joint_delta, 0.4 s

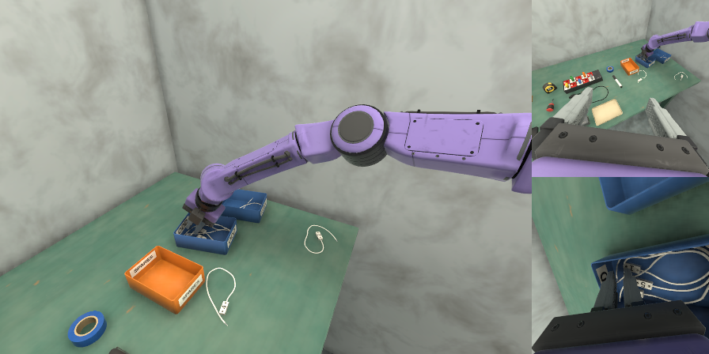R joints 87 50 41 38 -51 -36 -65, 613 -661 32, 39 -31 -87, -77 42 -49, 16. L joints 127 51 71 121 100 34 -15, 488 5 402, 40 -75 -52, -92 -36 -19, 94. Torso joints 779. Camera 516 -58 540, -16 -85 -51, -98 18 0

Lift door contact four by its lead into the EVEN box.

R618544418635400511620500 L503500499501502500499500 T499
